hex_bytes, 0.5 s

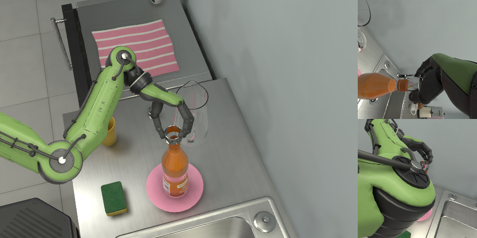R -25 915 585, 12 72 -69, 99 -13 4, 39, tips 15 21 124, 21 74 125, 4 75 125, -12 69 122. Camera 1232, -1 82 57, 100 1 0

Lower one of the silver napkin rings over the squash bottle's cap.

9517D596E756817749C15800800800800800800800800800800800800
